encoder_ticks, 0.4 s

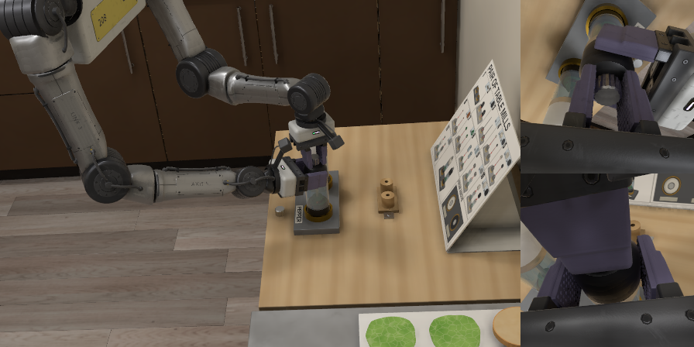R joints 8 4 -38 71 -28 6 36, 504 35 982, 77 62 -18, 63 -78 0, 55. L joints 21 -12 -18 77 -4 -100 148, 504 33 1022, 0 -1 -100, -79 -62 0, 24. Torso joints 638. Base. Camera 998 -1519 2127, -31 76 -57, 95 30 -11
2142,2098,1616,2852,1730,2121,2456,55,2288,1916,1843,2924,2007,905,3736,24,638,0,0,2048

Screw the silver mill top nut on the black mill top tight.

2142,2099,1614,2853,1731,2119,2458,45,2322,1995,1724,2925,2133,907,3373,0,638,0,0,2048
